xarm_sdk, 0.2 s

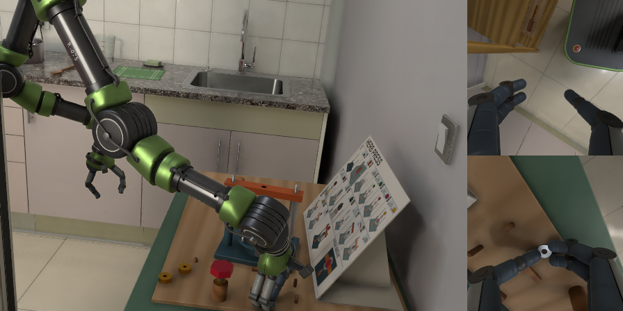R 526 -545 830, -1 -1 -100, -74 -67 1, 9, tips 0 -14 128, 12 12 131, -12 12 130. L 232 228 742, 25 1 -97, -97 -5 -25, 59, tips 0 39 145, 12 -37 146, -12 -37 146. Base. Camera 156 -1387 1500, 28 89 -35, 96 -26 9
right.set_servo_cartesian([525.9, -545.1, 830.4, 179.5, -0.2, -47.6])
right.set_gripper_position(64)
right.move_thumb(0.0, -14.3, 128.4)
right.move_index(11.5, 12.5, 130.6)
right.move_middle(-11.5, 12.0, 130.4)
left.set_servo_cartesian([231.9, 228.2, 741.5, -165.8, 0.2, -87.3])
left.set_gripper_position(401)
left.move_thumb(0.0, 39.2, 145.2)
left.move_index(11.5, -37.4, 146.5)
left.move_middle(-11.5, -37.4, 146.5)
base.move(0.0, 0.0, 0.0)

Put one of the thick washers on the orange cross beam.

right.set_servo_cartesian([525.2, -544.3, 839.2, 179.3, 0.0, -47.6])
right.set_gripper_position(37)
right.move_thumb(0.0, -13.3, 127.9)
right.move_index(11.5, 10.3, 129.5)
right.move_middle(-11.5, 9.9, 130.0)
left.set_servo_cartesian([231.9, 227.9, 741.7, -165.8, 0.1, -87.3])
left.set_gripper_position(402)
left.move_thumb(0.0, 39.4, 145.2)
left.move_index(11.5, -37.8, 146.5)
left.move_middle(-11.5, -37.8, 146.5)
base.move(0.0, -0.1, 0.0)
